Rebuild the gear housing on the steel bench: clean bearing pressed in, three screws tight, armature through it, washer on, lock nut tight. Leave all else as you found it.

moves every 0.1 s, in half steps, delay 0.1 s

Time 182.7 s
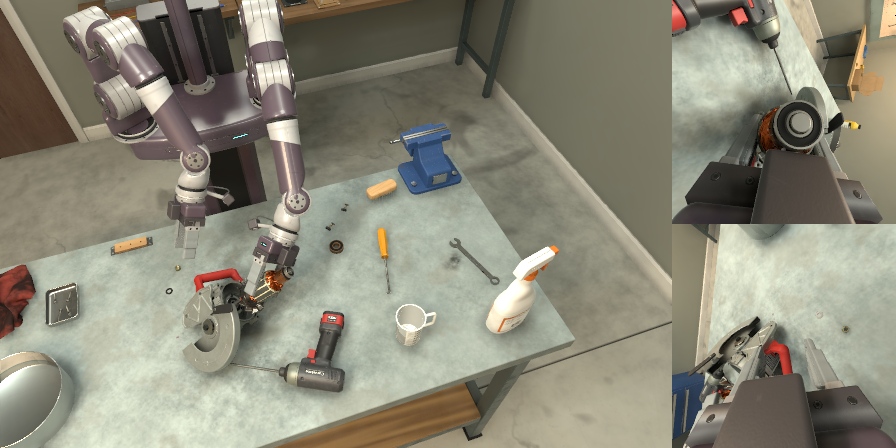C552 R397738422477580445445536575056e380637486 L445748399462563432443426464062e456666490

hold
hold
hold
L501492504
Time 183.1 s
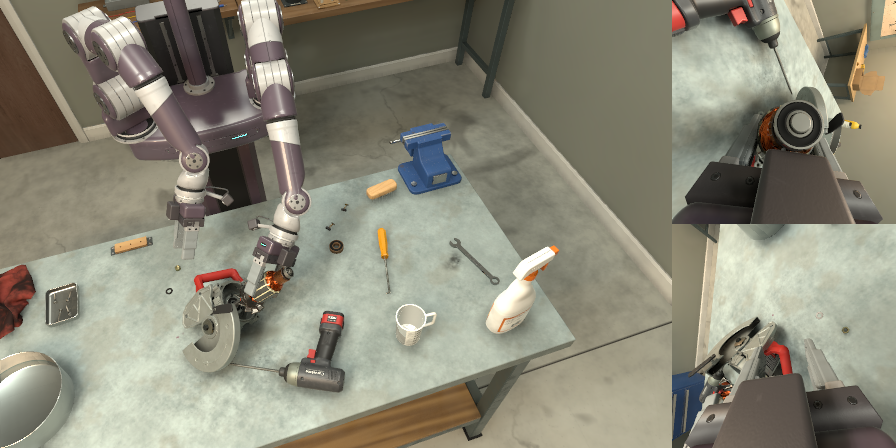C552 R397738422477580445445536575056e380637486 L445748399462563432443426464062e456666490

L503488505498500498500
L503488509494496497500
L500488512493492495500
L498490510495494495500
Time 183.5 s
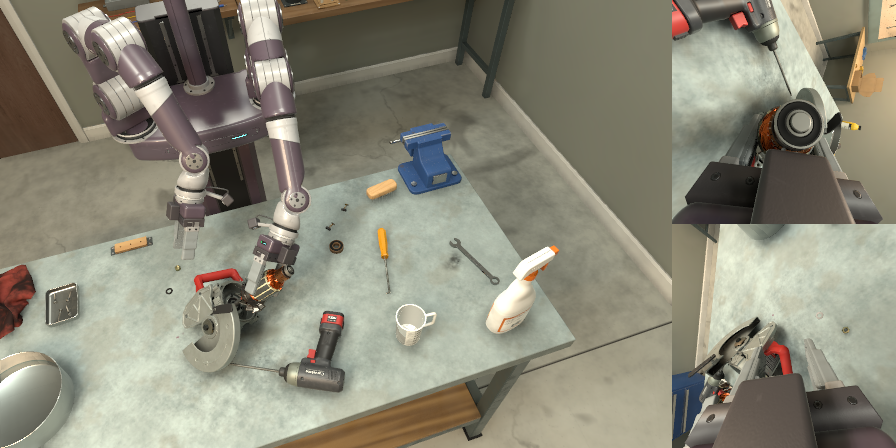C552 R397738422477580445445536575056e380637486 L446747399464562430443426464062e456666491

L499492506498498498500
hold
hold
L499494504
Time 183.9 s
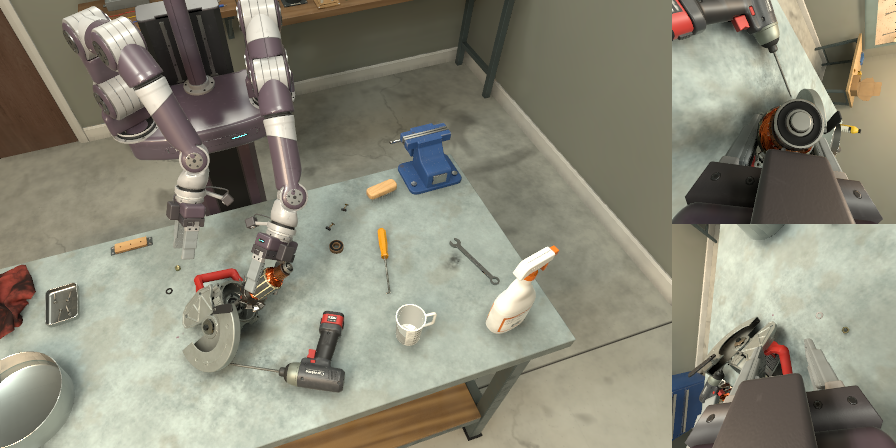C552 R397738422477580445445536575056e380637486 L445747400466562429443426464062e454666493

L497496504e499498494
L493498503e498496489
Re503502496 L491500503e498496489
Re500504498 L491500503e497498491
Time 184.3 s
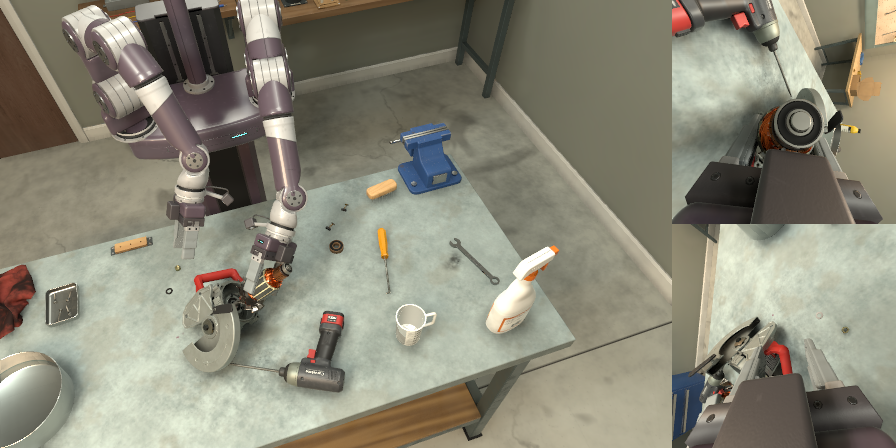C552 R397738422477580445445536575056e380637486 L445747400466561429443426464062e454666492

L499494504e501498496
Le500500498
hold
hold
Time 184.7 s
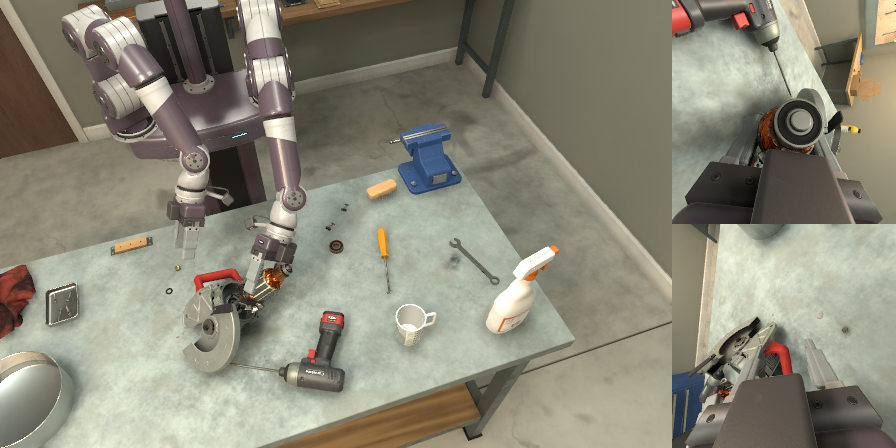C552 R397738422477580445445536575056e380637486 L445747400466561429443426464062e455665492

hold
hold
hold
L501492506
L503490507
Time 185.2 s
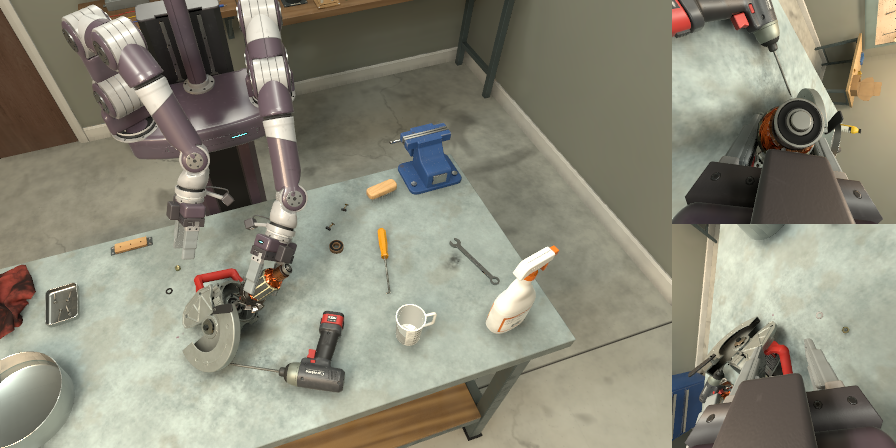C552 R397738422477580445445536575056e380637486 L445747400466561429443426464062e454665492

L505492505500502502500e508496489
Re503500496 L506496503501504506500e514496480
L506496503501502506500
hold
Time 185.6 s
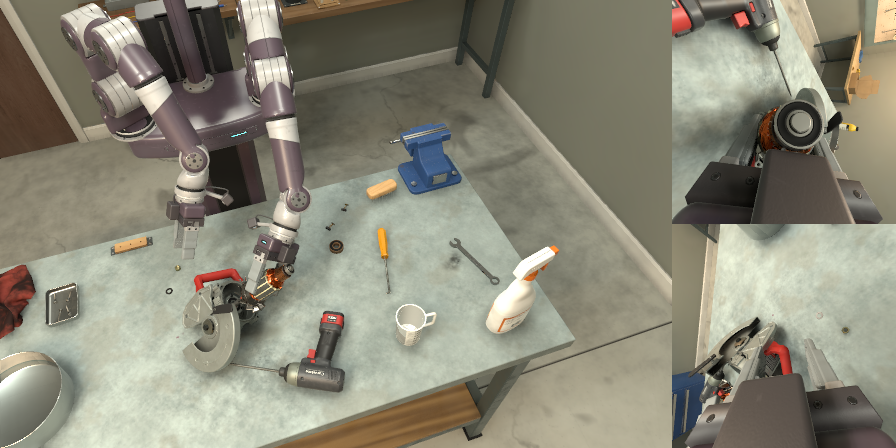C552 R397738422477580445445536575056e380637486 L446748400463561430445425464062e456664490

L499492504
hold
hold
L497496504
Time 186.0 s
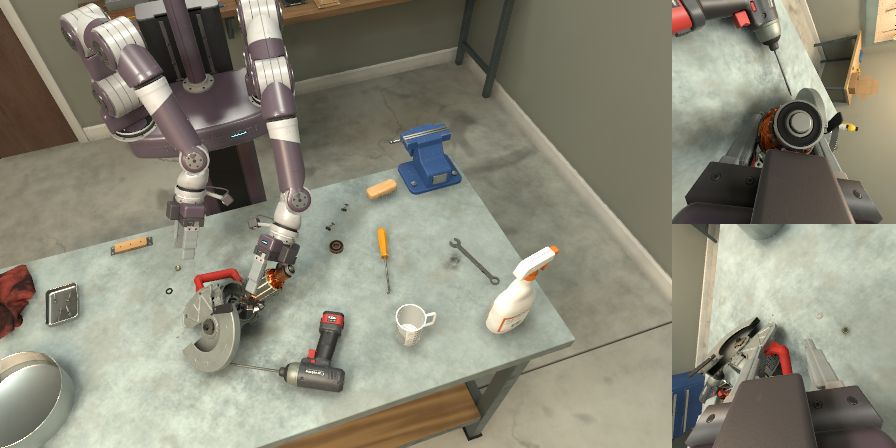C552 R397738422477580445445536575056e380637486 L446748400463561430445425464062e456664490

L493498503
L499494504
hold
hold
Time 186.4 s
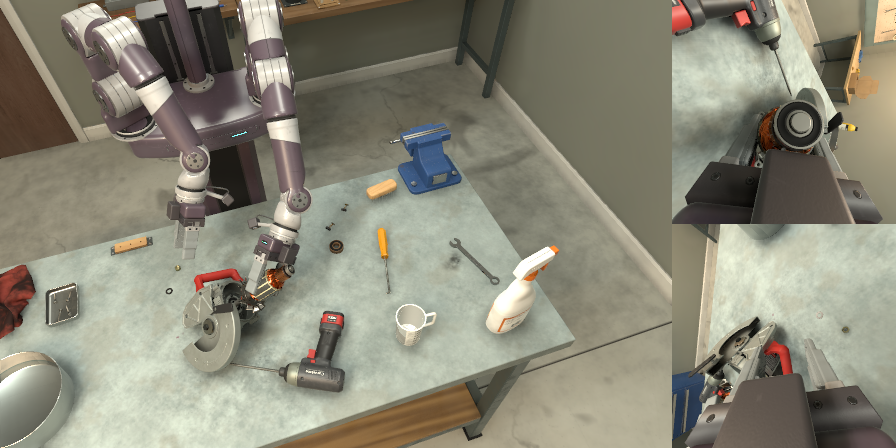C552 R397738422477580445445536575056e380637486 L446748400463561430445425464062e456664490

hold
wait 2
L501492504
L504490503
L505488505
